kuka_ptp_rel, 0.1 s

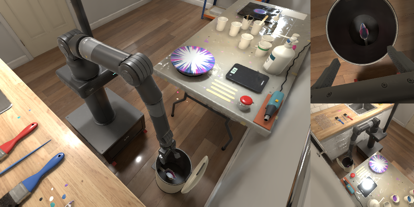R joints -3 78 0 87 5 6 -4, 653 30 456, 18 1 -98, 4 -100 -1, 110. Camera 827 -291 1457, -40 46 -80, 77 64 -1

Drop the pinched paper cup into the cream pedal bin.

PTP_REL {A1 -0.03, A2 -1.91, A3 0.03, A4 2.35, A5 -0.01, A6 -0.43, A7 0.03}
